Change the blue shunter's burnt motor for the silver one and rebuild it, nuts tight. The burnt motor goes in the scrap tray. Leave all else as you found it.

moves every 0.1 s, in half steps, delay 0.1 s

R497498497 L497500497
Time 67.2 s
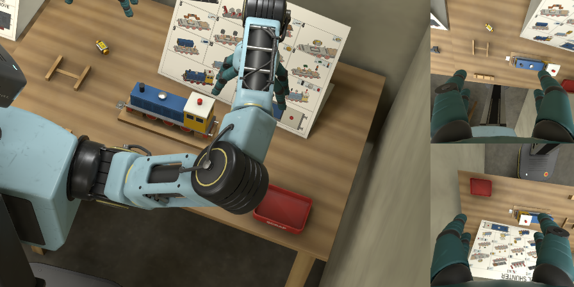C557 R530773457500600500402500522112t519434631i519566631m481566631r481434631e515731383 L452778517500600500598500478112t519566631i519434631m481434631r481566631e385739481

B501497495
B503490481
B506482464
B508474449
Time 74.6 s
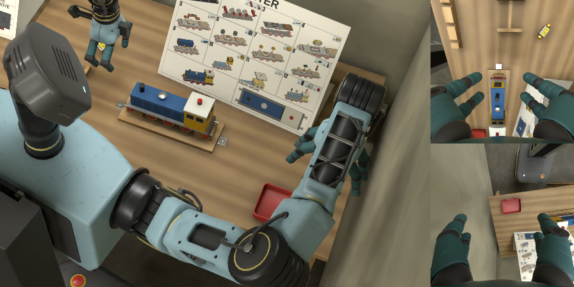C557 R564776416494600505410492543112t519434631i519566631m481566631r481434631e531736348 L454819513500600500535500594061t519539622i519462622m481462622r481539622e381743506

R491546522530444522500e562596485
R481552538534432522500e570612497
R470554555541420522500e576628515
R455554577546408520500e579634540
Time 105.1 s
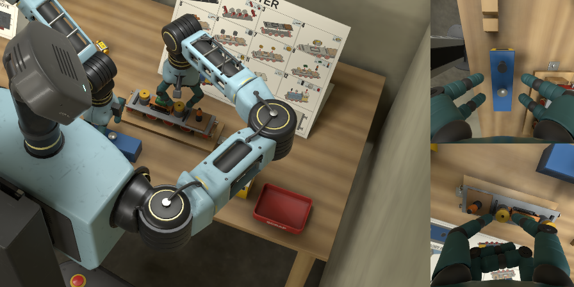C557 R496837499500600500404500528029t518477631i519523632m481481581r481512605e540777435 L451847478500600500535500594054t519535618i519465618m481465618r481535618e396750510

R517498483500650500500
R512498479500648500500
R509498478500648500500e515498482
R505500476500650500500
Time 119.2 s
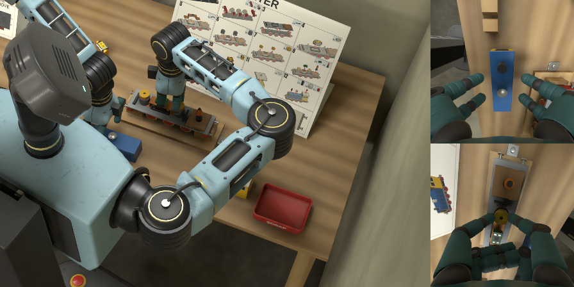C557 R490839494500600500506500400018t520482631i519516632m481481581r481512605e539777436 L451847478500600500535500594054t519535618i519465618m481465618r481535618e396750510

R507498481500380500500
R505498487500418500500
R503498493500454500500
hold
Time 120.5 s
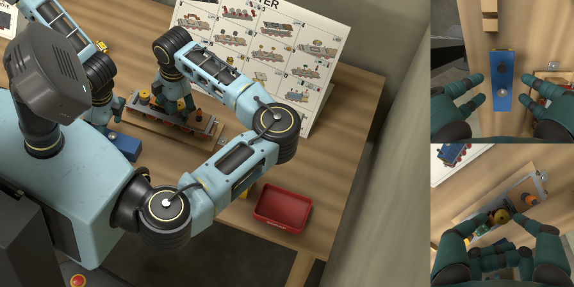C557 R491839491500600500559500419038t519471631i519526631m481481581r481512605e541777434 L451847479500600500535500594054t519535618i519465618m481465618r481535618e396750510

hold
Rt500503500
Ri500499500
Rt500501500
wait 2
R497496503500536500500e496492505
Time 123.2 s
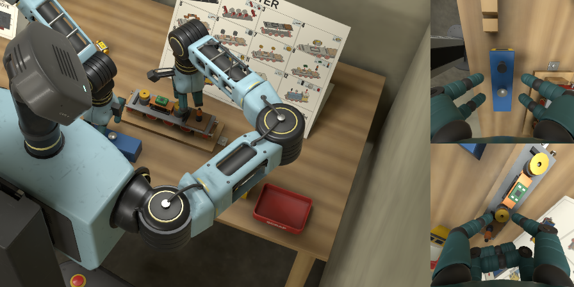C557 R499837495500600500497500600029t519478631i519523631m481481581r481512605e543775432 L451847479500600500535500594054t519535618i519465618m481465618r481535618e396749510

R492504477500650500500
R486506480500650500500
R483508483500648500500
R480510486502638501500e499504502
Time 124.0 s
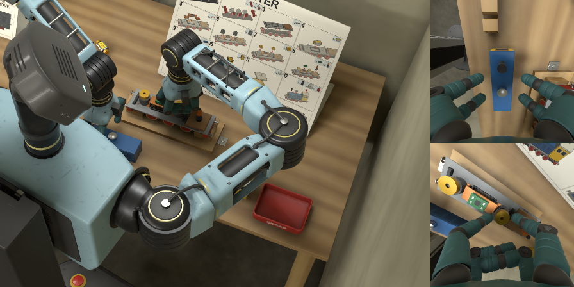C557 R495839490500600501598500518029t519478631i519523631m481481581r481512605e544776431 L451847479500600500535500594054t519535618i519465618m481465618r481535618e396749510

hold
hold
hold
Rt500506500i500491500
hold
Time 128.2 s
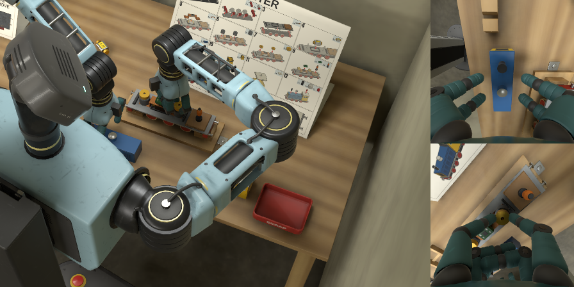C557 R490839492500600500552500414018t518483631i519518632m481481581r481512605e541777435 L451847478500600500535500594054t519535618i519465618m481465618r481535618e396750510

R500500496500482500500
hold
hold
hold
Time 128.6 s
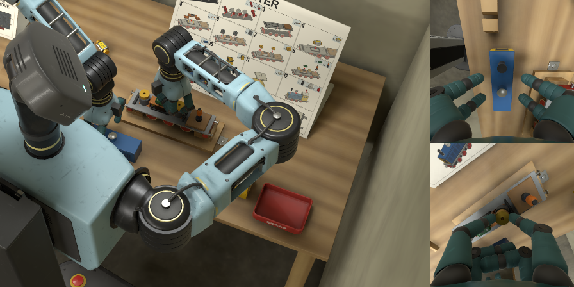C557 R491839492500600500558500419018t518483631i519518632m481481581r481512605e541777434 L451847479500600500535500594054t519535618i519465618m481465618r481535618e396750510

Rt500492500i500508500
Rt500488500i500511500
Rt500485499i500511499
Rt500495500i500507499
R501498498t500503500i500499499
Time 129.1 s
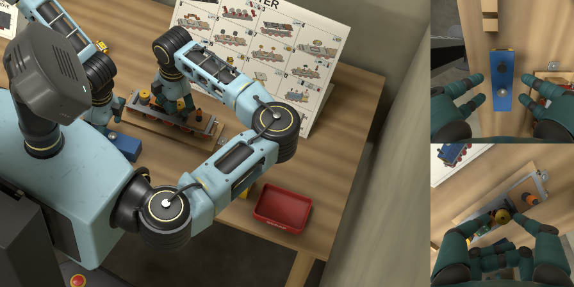C557 R490839492500600500558500419041t518470630i519528632m481481581r481512605e541777434 L451847479500600500535500594054t519535618i519465618m481465618r481535618e396750510

Rt500507501i500495500
Ri500495500
hold
hold
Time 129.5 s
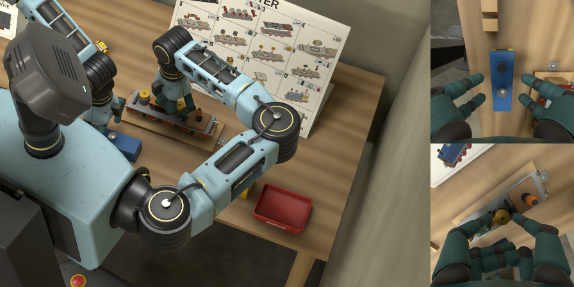C557 R491839492500600500558500419030t518477631i519523631m481481581r481512605e541777434 L451847479500600500535500594054t519535618i519465618m481465618r481535618e396750510

R497496503500534500500
R494494509500572500500e494494509
R494492515500608500500e489494511
R495490517500630500500e486492514
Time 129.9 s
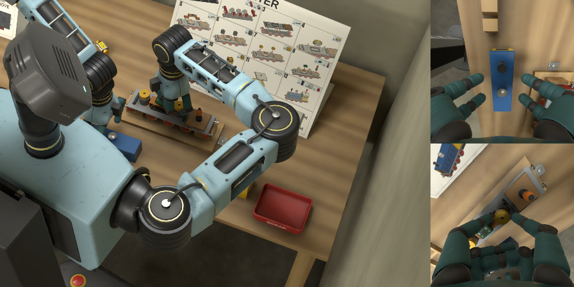C557 R490838493500600500531500405029t518477631i519523631m481481581r481512605e540776435 L451847479500600500535500594054t519535618i519465618m481465618r481535618e396749510

R499490519500642500500
R503490520501646498500
R508492518501648498500
R512494518501648498500e494498504
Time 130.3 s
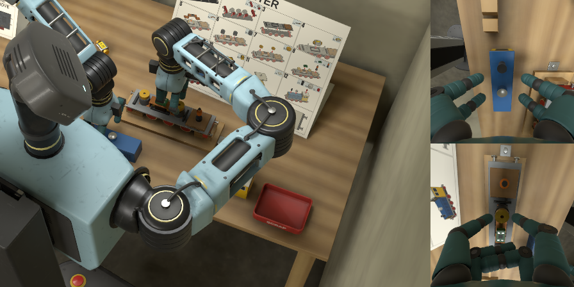C557 R490837496500600500462500407029t518477631i519523631m481481581r481512605e539776437 L451847479500600500535500594054t519535618i519465618m481465618r481535618e396749510

R516496513500650500500e497496503
R520498510502650501500e503496497
R521498506502650501500e503498497
R523498501500648500500e507500494
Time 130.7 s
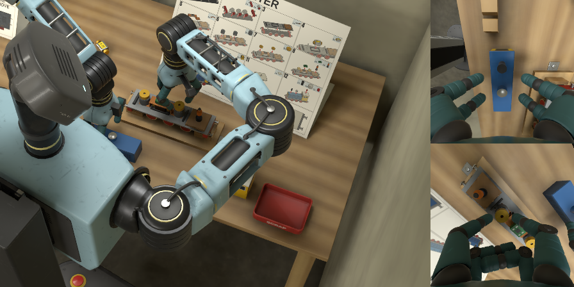C557 R493837499500600500403500476029t518477631i519523631m481481581r481512605e538775437 L451847479500600500535500594054t519535618i519465618m481465618r481535618e396749510

R523498496500648500500e511502489
R523498492500650500500e511498489
R520500486500650500500e515496484
R517500483500650500500
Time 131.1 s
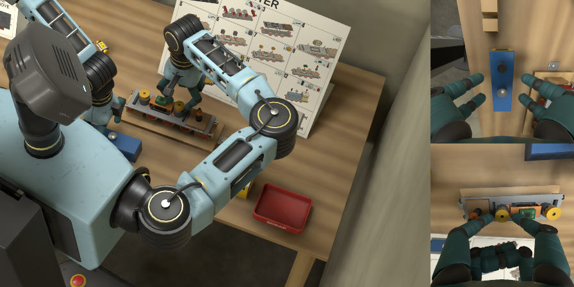C557 R497837498500600500412500547029t518477631i519523631m481481581r481512605e540775436 L451847479500600500535500594054t519535618i519465618m481465618r481535618e396750510

R512500479500648500500
R509500478500648500500
R505498476500650500500e511500487
R501498475500650500500e512494485
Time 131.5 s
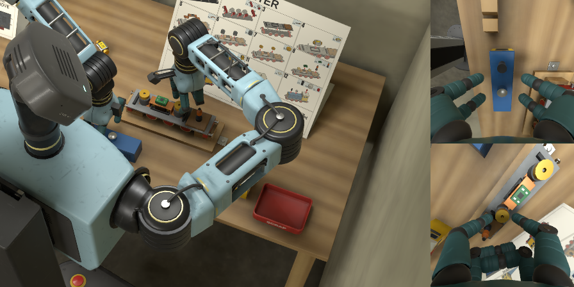C557 R499837495500600500486500599029t518477631i519523631m481481581r481512605e543775432 L451847479500600500535500594054t519535618i519465618m481465618r481535618e396749510

R495500474500650500500
R490504477500650500500
R485508479500648500500
R483508483500646500500e500504500
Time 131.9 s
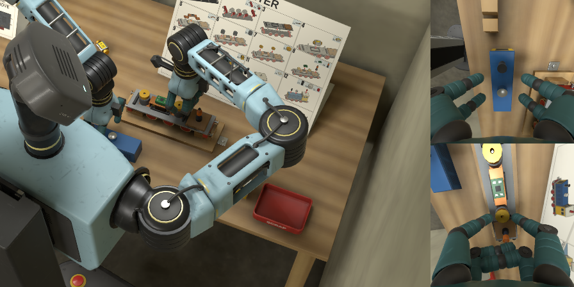C557 R498837492500600500556500583029t518477631i519523631m481481581r481512605e544774431 L451847478500600500535500594054t519535618i519465618m481465618r481535618e396750510

R482508486502638501500e500502500
R482508491502622501500e496500505
R486506492500584500500
hold
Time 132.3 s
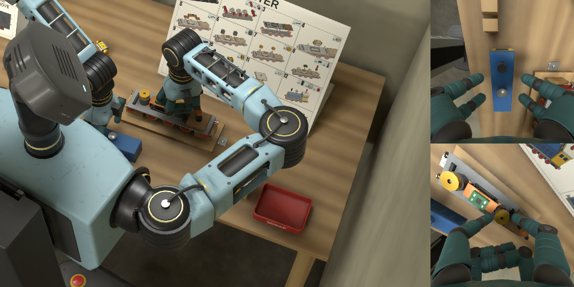C557 R495839490500600500598500518029t518477631i519523631m481481581r481512605e544775431 L451847479500600500535500594054t519535618i519465618m481465618r481535618e396749510

R497500497500518500500
hold
hold
hold
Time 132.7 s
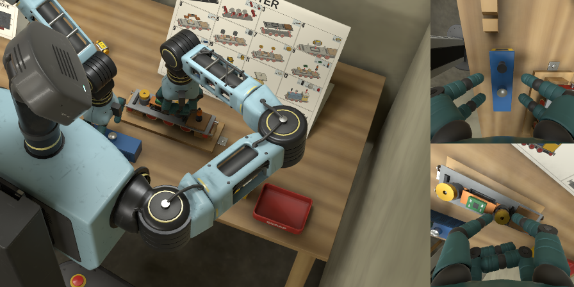C557 R495839490500600500600500510029t518477631i519523631m481481581r481512605e544775431 L451847479500600500535500594054t519535618i519465618m481465618r481535618e396749510

Rt500506500i500491500
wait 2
Ri500494499
Rt501505499i500491498
Rt501506499i500488497
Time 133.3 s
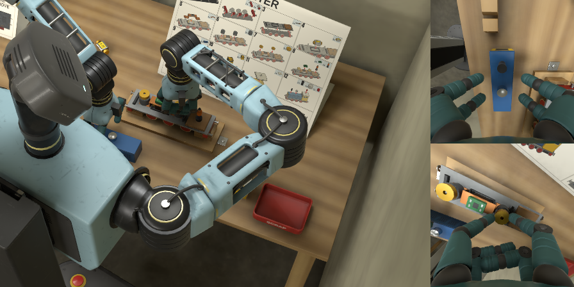C557 R495839490500600500599500510018t519482632i519516632m481481581r481512605e544775431 L451847478500600500535500594054t519535618i519465618m481465618r481535618e396749510

Rt501508498i500485495
Rt500509497i500483494
Rt500510497i500482493
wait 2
R502500501500464500500
R507500503500428500500
R513498505500392500500
R515498510500370500500t499501499i500497498e501500498
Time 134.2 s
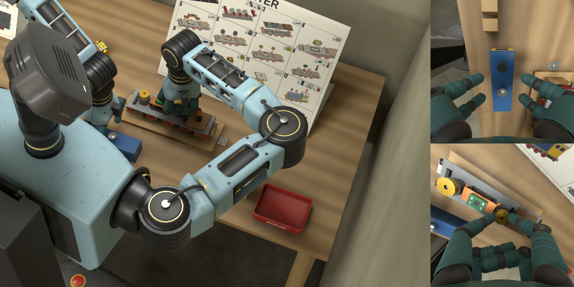C557 R496839490500600500595500532018t519482632i519516632m481481581r481512605e544775431 L451847478500600500535500594054t519535618i519465618m481465618r481535618e396749510

R514500514500358500500t499502499i500494498e496496505
R512500518500352500500t499503498i500491496
R507498520500350500500t499505498i500488495
R503498520500350500500t499506498i500485494
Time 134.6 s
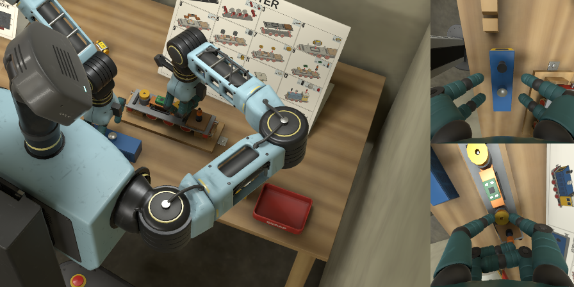C557 R499839492500600500545500589019t518482631i519517632m481481581r481512605e544775431 L451847478500600500535500594054t519535618i519465618m481465618r481535618e396749510

R498498521500350500500t500508498i500483493e485502516
R494498521500350500500e485500516
R488498519500350500500e484502519
R485498516501350498500e482502519
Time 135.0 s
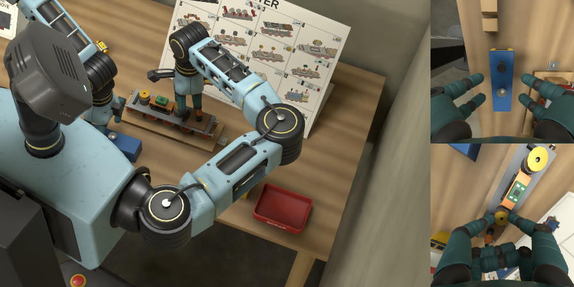C557 R498839496499600500463500593018t518482631i519516631m481481581r481512605e542776434 L451847479500600500535500594054t519535618i519465618m481465618r481535618e396749510

R482498512503350499500e485502518
R479498509502350501500t501503500i500496500e483500515
R478498506500350500500t502505499i500495499
R476498501500350500500t502507498i500492499
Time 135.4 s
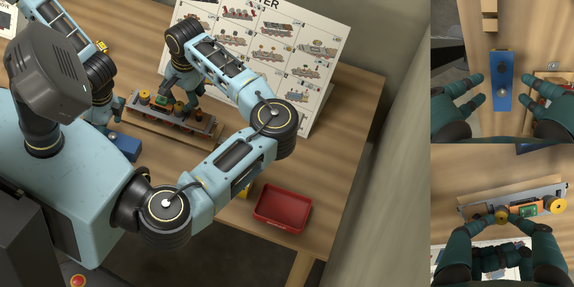C557 R496839499500600500406500535019t518481632i519517632m481481581r481512605e539776436 L451847479500600500535500594054t519535618i519465618m481465618r481535618e396749510

R475498497500350500500t502508498i500489498
R478498491500350500500t501510497i500487496e493502508
R479500488500350500500t499511497i500484495e497498503
R481500482502350501500e500496500
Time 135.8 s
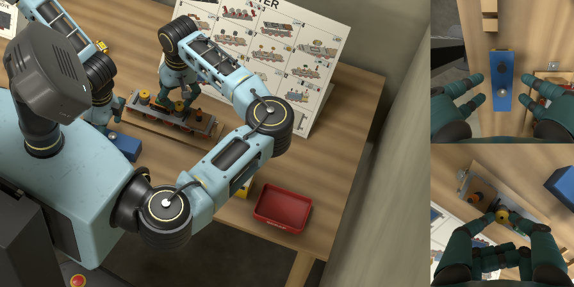C557 R492839499500600500412500453018t521482632i519517633m481481581r481512605e538776437 L451847479500600500535500594054t519535618i519465618m481465618r481535618e396749510

R485500479502350501500
R490498477500350500500t498501499i500496497
R494500476500352500500i500494496
R499500476500354500500t498502498e513500490
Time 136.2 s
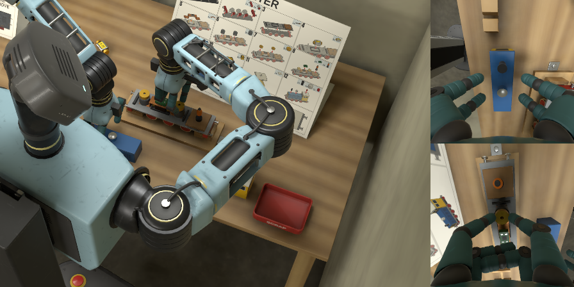C557 R490839495500600500476500403019t519482632i519517632m481481581r481512605e539776436 L451847478500600500535500594054t519535618i519465618m481465618r481535618e396749510

R502498477500362500500t499504497i500490495e511496487
R504498480500378500500t499505498i500487495e511494489
R503494486500416500500t501507498i500484494
R501492492
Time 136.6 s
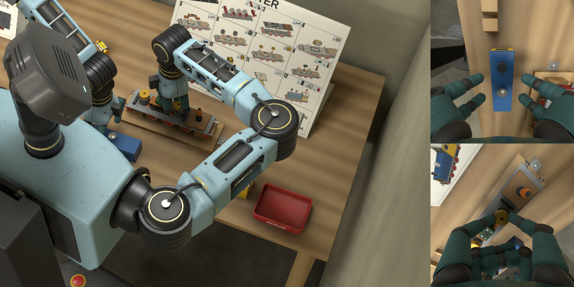C557 R490839492500600500542500409019t517482630i519517631m481481581r481512605e540776435 L451847478500600500535500594054t519535618i519465618m481465618r481535618e396750510

hold
Rt501502500i500497500
Rt501504501i500495501
Rt501505501i500492500
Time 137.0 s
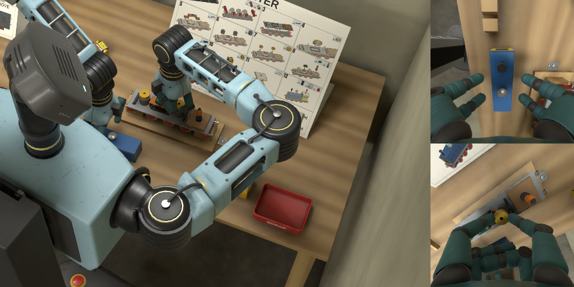C557 R490838491500600500559500419019t519481631i519517631m481481581r481512605e541775434 L451847479500600500535500594054t519535618i519465618m481465618r481535618e396749510

Rt501507500i500489499
Rt500508499i500485497
Rt499508497i500483494
hold
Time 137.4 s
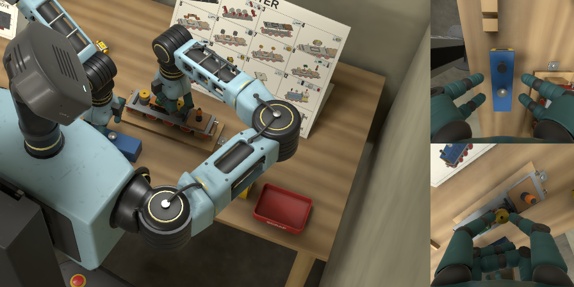C557 R490838491500600500559500419018t519482633i519517634m481481581r481512605e541775434 L451847479500600500535500594054t519535618i519465618m481465618r481535618e396749510

hold
Rt500501498i500497497
R498498499t500502496i500499497
Ri500499497
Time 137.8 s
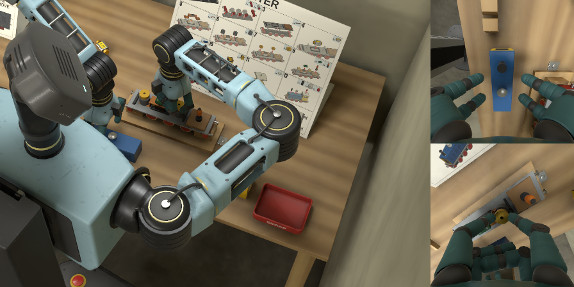C557 R491838491500600500558500419019t518482632i519517633m481481581r481512605e541775434 L451847478500600500535500594054t519535618i519465618m481465618r481535618e396749510

Rt500505496i500496496
Rt500505498i500491495
R501496498t500505501i500486495 L499498497502502501500t500504505i500494508m500494508r500506508
R499486497 L501488498502512501500t500508513i500491513m500491513r500509513
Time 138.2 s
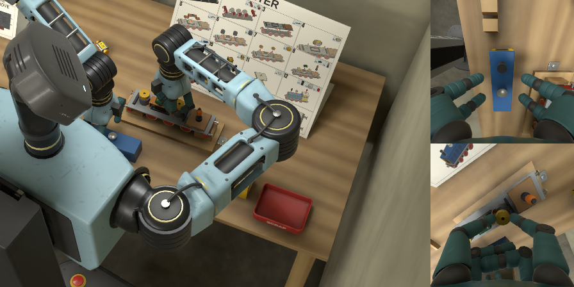C557 R490838492500600500559500419019t519483629i519518630m481481581r481512605e541775434 L451847479500600500535500594054t519535618i519465618m481465618r481535618e396749510

R500472496500504500500 L503480499500526500500i500492512
R503462488500528500500t500502500i500496501 L506474500500548500500t500505508
R507460477500556500500t500504499i500495502 L506472500500572500500
R509468471500586500500t500506498i500492501 L508474501500598500500
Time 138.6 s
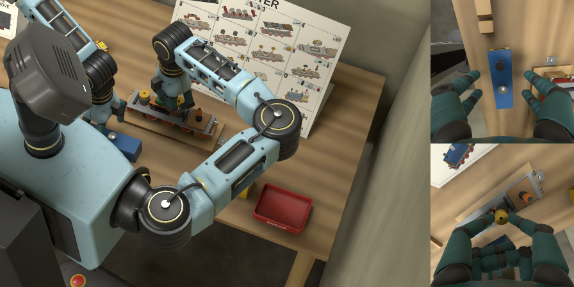C557 R491834491500600500552500415019t519481632i519517631m481481581r481512605e542773433 L452844479500600500551500586072t519544631i519456631m481456630r481544630e395749510

R512480470500606500500t500508497i500490500e517486479 L506476502500614500500
R514492471500618500500t500509497i500487497 L507478505500624500500
R517500472500624500500t500510497i500485494 L505480510500628500500
R519504473500626500500 L503482514500630500500e486506503
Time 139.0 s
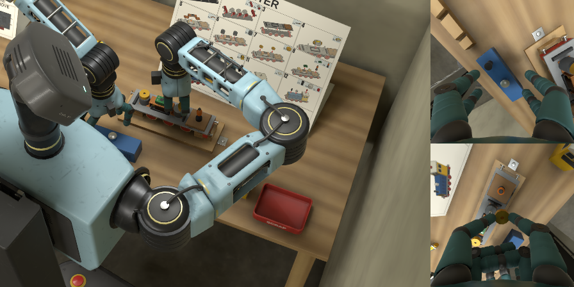C557 R493831486500600501497501400018t519483631i519517634m481481581r481512605e545772429 L453840479500600500592500540072t519545632i519456631m481456631r481544631e392750510

R524506473498628499500 L503484519500630500500e486506503
R527510470498628499500 L505484521502630501500e486506503
R529512469500628500500t500500501i500497497 L505484526502630501500e485510505
R532514467500628500500 L508486529500630500500e487514506
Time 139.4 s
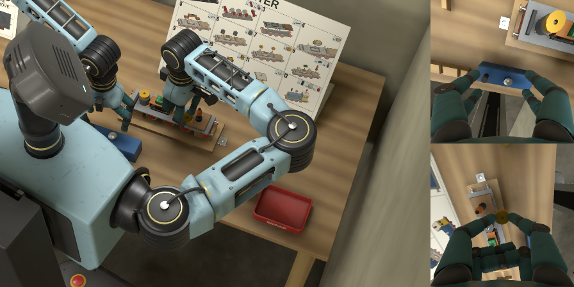C557 R497832482500600500432500427018t519483631i519517634m481481581r481512605e549772424 L454837483500600500595500468072t519545632i519456631m481456631r481544631e390751511

R533514466500628500500t500501500i500497497 L510486534500630500500e487514506
R534518462499626502500t500504498i500494496 L512488535500632500500e491516505
R535520460499626502500t500505497i500491495 L515488538500632500500e496516505
R534522457499626502500t500507496i500488495 L519488540500630500500e498516506
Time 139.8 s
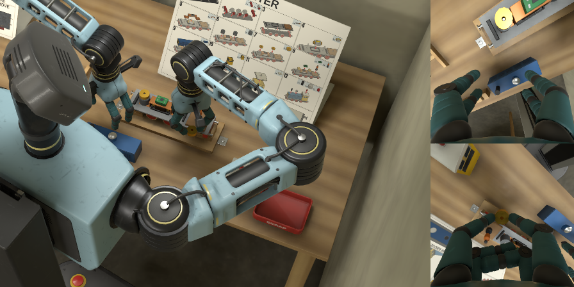C557 R502835477500600501401500489019t519482632i519517631m481481581r481512605e553773417 L455835488500600500549500413072t519545632i519456631m481456631r481544631e388753512

R533524453498628499500 L523488541500630500500e504516506
R532526450498628499500t500502500i500496501 L527490541500630500500e509516506
R530528450500628500500t500503501i500494501 L530490540500630500500e513514505
R526530450500628500500t500504502i500492501 L534490539500630500500e522516504
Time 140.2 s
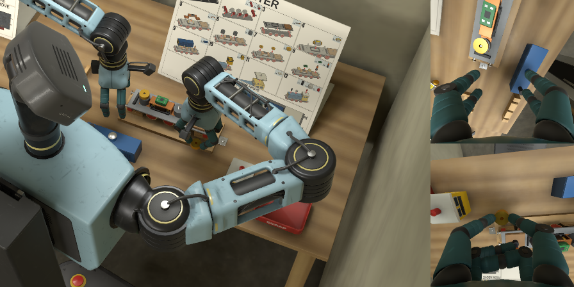C557 R508839469500600500418500557019t519481631i519517631m481481581r481512605e556775409 L459833495500600500478500402072t519545632i519456631m481456631r481544631e389756513

R522532450500626500500t500506501i500491500 L537490538501630498500e522516504
R517536451499626502500t500508499i500488498 L540490535501630498500e526516504
R515540452500626500500t500510497i500486495 L541492533501624498500e533516502
R510544457500618500500 L538492528500608500500
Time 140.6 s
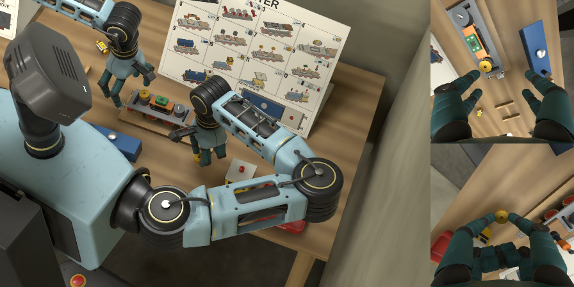C557 R512845462500600501475499597018t519482633i519517634m481481581r481512605e559777401 L466832502500600500419500442072t519545632i519456631m481456631r481544631e393758513

R506550462498604499500 L534492522502588501500
R502550473500574500500t500501497i500497497 L529492520503564499500
R500550483500544500500t500501495i500499497 L526494517501542498500
R499542491500520500500t500502494i500499497 L517496511501524498500
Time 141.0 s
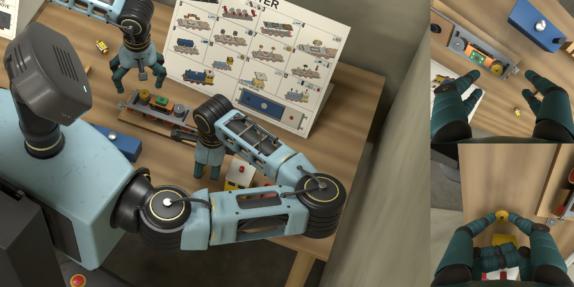C557 R513852457500600500526500597019t519482633i519517633m481481581r481512605e559780398 L471831505499600500401499483072t519545632i519456631m481456631r481544631e397759513

R499530497500508500500t500504495i500496497e500504504
R496518499t500505498i500491495e500500506
Rt500505502i500487495
hold
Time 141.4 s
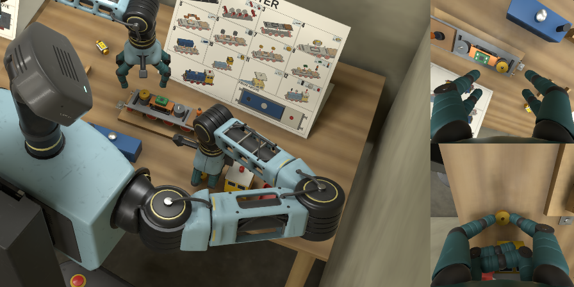C557 R513858456500600500535500594019t519483628i519518631m481481581r481512605e559782398 L473831507500600500400500493072t519545632i519456631m481456631r481544631e398760513

hold
Ri500496501
Ri500494502
Ri500492501
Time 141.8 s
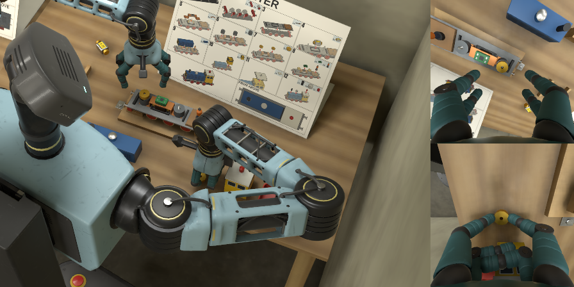C557 R513858456500600500534500594019t519482631i519517631m481481581r481512605e559782398 L473831507500600500400500493072t519545632i519456631m481456631r481544631e398760513

Ri500490500 L498498499
Ri500485496
Ri500484494
R498500499
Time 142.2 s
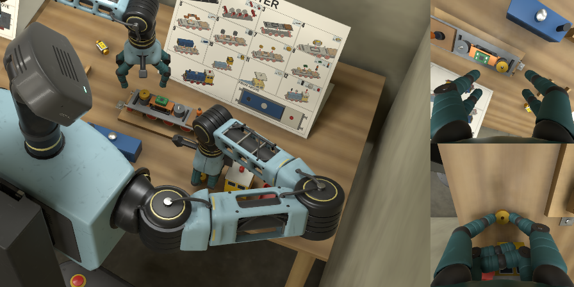C557 R513858456500600500534500594018t519483631i519518634m481481581r481512605e559782398 L473831507500600500400500493072t519545632i519456631m481456631r481544631e398760513

hold
hold
hold
hold
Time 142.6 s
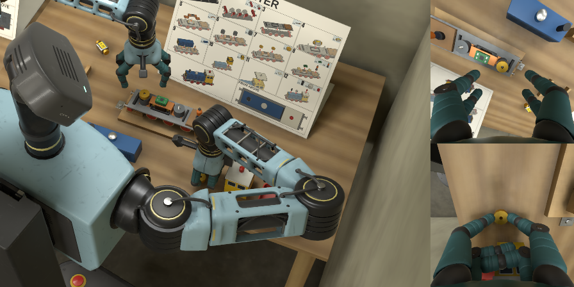C557 R513858456500600500534500594018t519481632i519515633m481481581r481512605e559782398 L473830507500600500400500493072t519545632i519456631m481456631r481544631e398760513

hold
Rt500491500i500511500
Rt500485499
Rt500482498i500511499
Rt500495499i500507499
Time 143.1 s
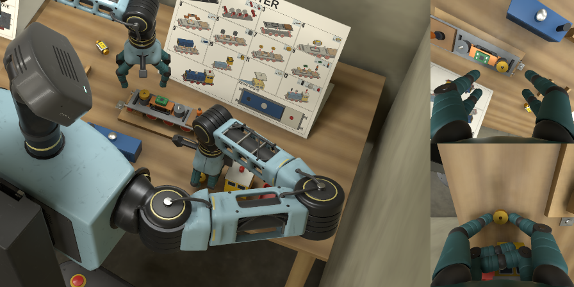C557 R513858456500600500534500594036t519471631i519523633m481481581r481512605e559782398 L473830507500600500400500493072t519545632i519456631m481456631r481544631e398760513

Rt500506501i500501499
Rt500510501i500499499
Ri500498499
Rt500504499
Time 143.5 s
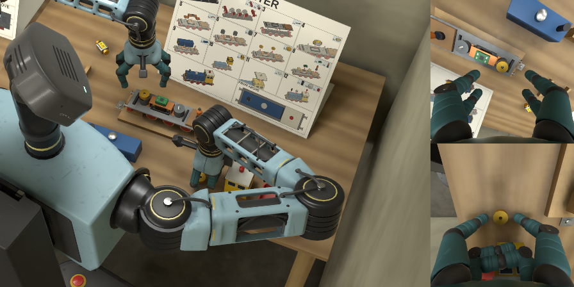C557 R513858456500600500534500594038t519472631i519526632m481481581r481512605e559782398 L473830507500600500400500493072t519545632i519456631m481456631r481544631e398760513

Rt500502500
hold
hold
Lt500485499i500517500m500517500r500486500
Lt500478499m500512502
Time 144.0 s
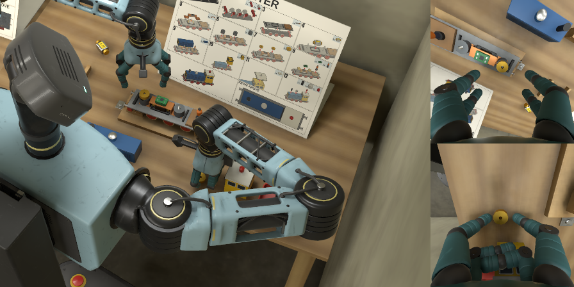C557 R513858456500600500534500594032t519476631i519524631m481481581r481512605e559782398 L473830507500600500400500493067t519542632i519459631m481459631r481542631e398760513

Li500517500m500520498
Lt500490500i500511500m500519497
Lm500519496
Lm500518494
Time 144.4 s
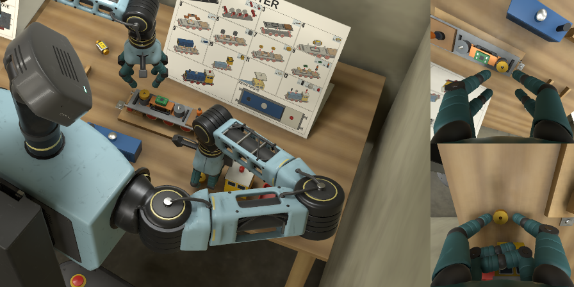C557 R513858456500600500534500594032t519476631i519524631m481481581r481512605e559782398 L473830507500600500400500493031t519523631i519476632m481481629r481531631e398760513

Lm500518493
Lm500517492
Lm500516491
Lm500515489
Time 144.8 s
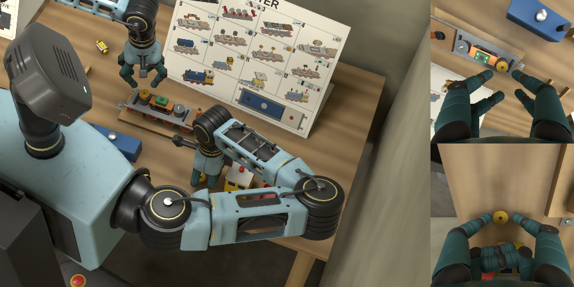C557 R513858456500600500534500594032t519476631i519524631m481481581r481512605e559782398 L473830507500600500400500493029t519523631i519477632m481501621r481530631e398760513

Lm500514489
Lm500513488
Lm500511488
Lm500508489
